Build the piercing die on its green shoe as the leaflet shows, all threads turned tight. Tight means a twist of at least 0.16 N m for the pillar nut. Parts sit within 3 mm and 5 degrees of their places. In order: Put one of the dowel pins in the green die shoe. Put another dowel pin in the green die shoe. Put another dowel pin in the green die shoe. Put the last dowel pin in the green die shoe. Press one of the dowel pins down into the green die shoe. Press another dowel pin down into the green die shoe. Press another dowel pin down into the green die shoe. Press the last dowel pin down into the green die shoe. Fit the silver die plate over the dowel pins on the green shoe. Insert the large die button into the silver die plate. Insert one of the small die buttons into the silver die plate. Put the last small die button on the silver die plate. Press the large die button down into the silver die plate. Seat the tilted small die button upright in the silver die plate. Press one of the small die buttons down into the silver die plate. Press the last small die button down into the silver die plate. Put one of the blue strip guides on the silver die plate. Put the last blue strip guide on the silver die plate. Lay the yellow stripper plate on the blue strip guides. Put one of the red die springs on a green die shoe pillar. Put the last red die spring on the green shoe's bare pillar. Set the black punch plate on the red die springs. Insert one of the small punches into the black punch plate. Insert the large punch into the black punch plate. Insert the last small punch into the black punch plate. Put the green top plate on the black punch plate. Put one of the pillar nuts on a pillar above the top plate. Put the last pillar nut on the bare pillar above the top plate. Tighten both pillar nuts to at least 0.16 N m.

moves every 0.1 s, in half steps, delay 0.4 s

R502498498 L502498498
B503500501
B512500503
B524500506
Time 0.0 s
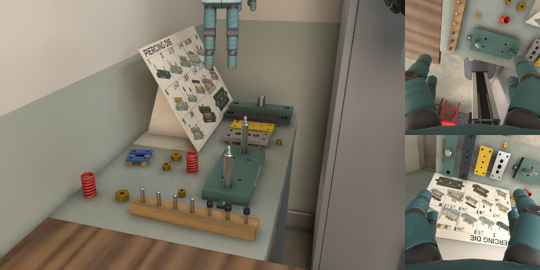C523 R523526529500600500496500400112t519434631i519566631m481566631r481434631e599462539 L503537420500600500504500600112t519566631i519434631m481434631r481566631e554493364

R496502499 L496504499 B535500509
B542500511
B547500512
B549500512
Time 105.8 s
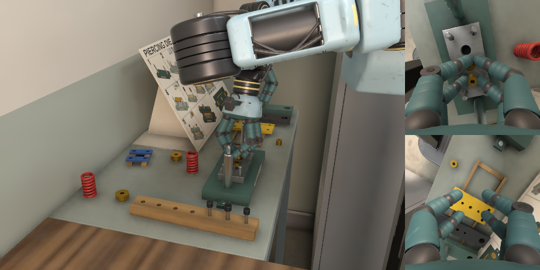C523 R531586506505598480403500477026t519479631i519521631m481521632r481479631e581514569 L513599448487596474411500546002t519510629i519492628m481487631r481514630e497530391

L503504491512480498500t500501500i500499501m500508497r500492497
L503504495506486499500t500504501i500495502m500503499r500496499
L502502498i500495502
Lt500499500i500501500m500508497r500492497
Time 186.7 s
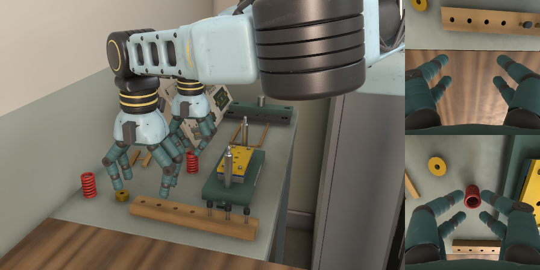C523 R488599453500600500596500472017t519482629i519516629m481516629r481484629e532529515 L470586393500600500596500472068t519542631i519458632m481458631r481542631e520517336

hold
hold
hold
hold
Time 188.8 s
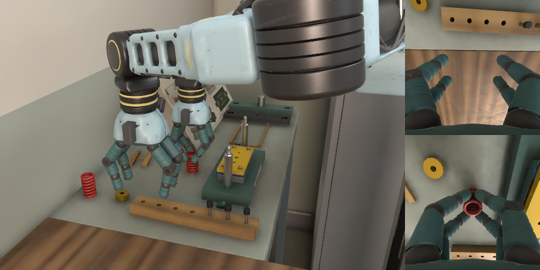C523 R488603453500600500596500472003t519492632i519510631m481511631r481489631e532531514 L470586393500600500596500472068t519542631i519458632m481458631r481542631e520517336

Rt500511494i500484492m500484492r500515492
R502498502t499512493i500481489m500480489r500520489
R502492502r500518490
R502482502t499510495
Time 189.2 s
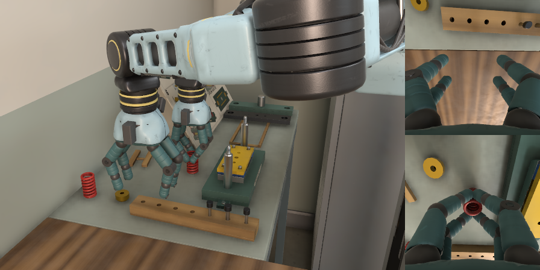C523 R488603453500600500596500472000t519495632i519507632m481507632r481493631e532531514 L470586393500600500596500472068t519542631i519458632m481458631r481542631e520517336

R505454503
R511424504
R526388510r500516491
R546364519
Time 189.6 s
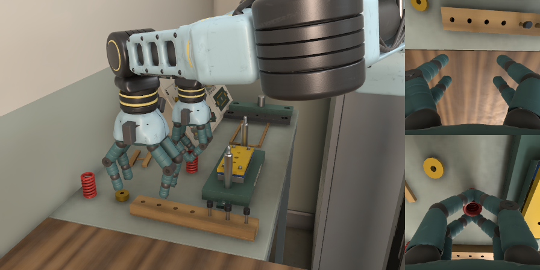C523 R488603454500600500596500472000t520499629i519504631m481502630r481496630e532531514 L470586393500600500596500472068t519542631i519458632m481458631r481542631e520517336

R569354528
R588358535
R608376544
R621404550
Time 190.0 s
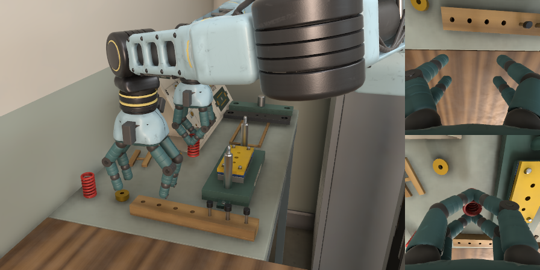C523 R490590454499600500596501472000t520499629i519504631m481502629r481496630e532526517 L470586393500600500596500472068t519542631i519458632m481458631r481542631e520517336

R617466548
R600528541
R567568526
R536576513
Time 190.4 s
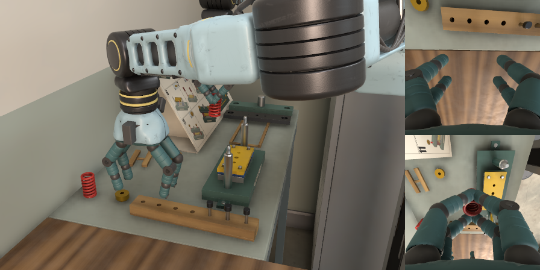C523 R504567460498600499596501472000t520499629i519505631m481502629r481496630e534515529 L470586393500600500596500472068t519542631i519458632m481458631r481542631e520517336

R515554504
R506530501t498511495 L502498500
Rt498509495
Rt498510495
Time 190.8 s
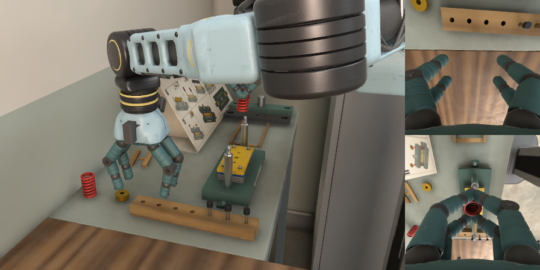C523 R519571466499600500596501472000t520499629i519505631m481502629r481496630e540515539 L470586393500600500596500472068t519542631i519458632m481458631r481542631e520517336

hold
R502498502
hold
R500500502
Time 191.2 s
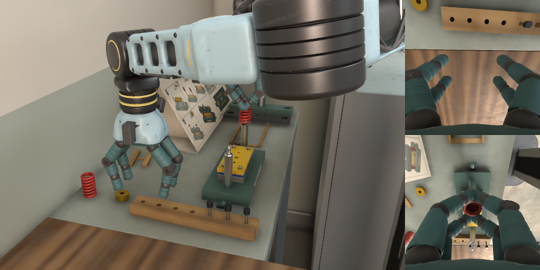C523 R520576466500600500596500472000t520499630i519505631m481502629r481496630e540519540 L470586393500600500596500472068t519542631i519458632m481458631r481542631e520517336

R500502502
R500508502
R502520502
R502538502
R502552502
R502558502
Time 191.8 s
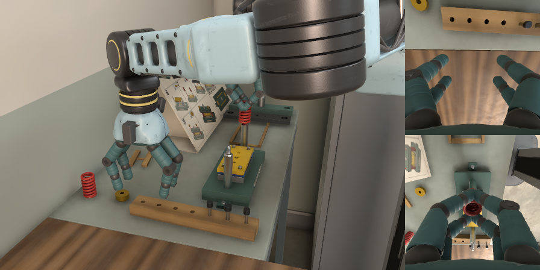C523 R519576466500600500596500472000t520499630i519505631m481502629r481496630e540519540 L470586393500600500596500472068t519542631i519458632m481458631r481542631e520517336

R502560502
R502560502
R502558502
R502552502
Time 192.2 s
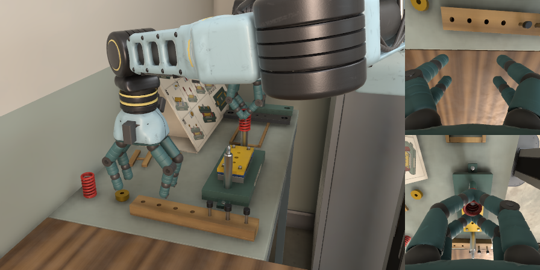C523 R519583466500600500596500472000t520499630i519505631m481502629r481496630e540521540 L470586393500600500596500472068t519542631i519458632m481458631r481542631e520517336

R502538502
R502522502
hold
hold
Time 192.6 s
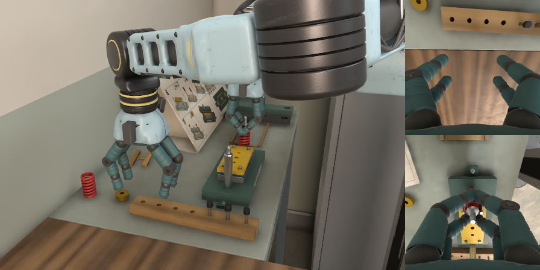C523 R519593466500600500596500472000t520500629i519505631m481502629r481496630e541526539 L470586393500600500596500472068t519542631i519458632m481458631r481542631e520517336

hold
Rm500486492 L492498511500460500500t500494500i500505499m500506500r500494500
Rt499503497i500488493m500493495r500510494 L479500521500418500500t500488500i500511499m500512500r500488500e473496522
Rt499491500i500502498m500506500r500496499 L470500531500386500500t500488500i500512500m500512500r500488500e465496532
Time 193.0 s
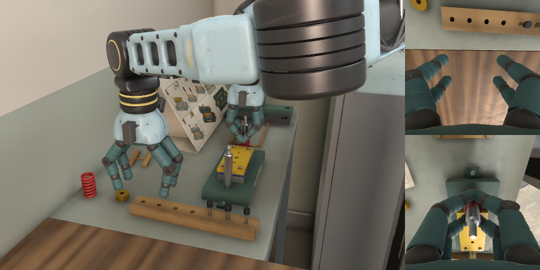C523 R519597466500600500596500472000t520500629i519506631m481502629r481496630e541528538 L470586393500600500596500472068t519542631i519458632m481458631r481542631e520517336

Rt499483502i500512500m500515502r500487501 L467500534498376500500t500496500i500507500m500507500r500493500e463496536
Rt499483502i500514501m500516502r500485502 L467500534498372500500t500480495i500531491m500531491r500469491e465498536
R502494502t499487501i500513501m500515502r500486502 L469500533500372502500t500494499i500509499m500509499r500491499e465498536
R504468501t499496501i500506501m500507501r500494501 L469500533500372502500t500479493i500530488m500530488r500470488
